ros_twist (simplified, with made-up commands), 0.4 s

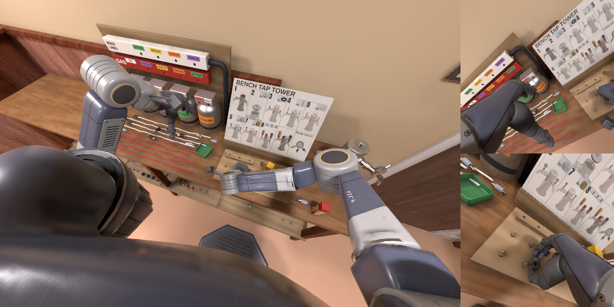R 396 94 806, 0 1 -100, 100 -9 0, 33, tips 15 22 124, 24 71 125, 6 71 125, -10 40 66, -22 39 59. L 382 296 1130, 0 0 -100, -100 0 0, 96, tips 15 12 123, 21 -106 124, 4 -106 125, -13 -107 122, -28 -104 102. Base. Camera 98 25 1505, 50 18 -85, 33 -94 0

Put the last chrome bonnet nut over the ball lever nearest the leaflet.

right_twist: {linear: {x: 0.000, y: 0.000, z: 0.000}, angular: {x: 0.00, y: 0.00, z: 0.00}}
right_gripper: {position: 0.024}
right_thumb: {thumb_x: 0.000, thumb_y: 0.009, thumb_z: 0.000}
right_index: {index_x: 0.000, index_y: -0.015, index_z: 0.000}
right_middle: {middle_x: 0.000, middle_y: -0.015, middle_z: 0.000}
right_ring: {ring_x: 0.000, ring_y: 0.000, ring_z: 0.000}
right_little: {little_x: 0.000, little_y: 0.000, little_z: 0.000}
left_twist: {linear: {x: 0.000, y: 0.000, z: 0.000}, angular: {x: 0.00, y: 0.00, z: 0.00}}
left_gripper: {position: 0.096}
left_thumb: {thumb_x: 0.000, thumb_y: 0.000, thumb_z: 0.000}
left_index: {index_x: 0.000, index_y: 0.000, index_z: 0.000}
left_middle: {middle_x: 0.000, middle_y: 0.000, middle_z: 0.000}
left_ring: {ring_x: 0.000, ring_y: 0.000, ring_z: 0.000}
left_little: {little_x: 0.000, little_y: 0.000, little_z: 0.000}
cmd_vel: {linear: {x: 0.000, y: 0.000}, angular: {z: 0.000}}
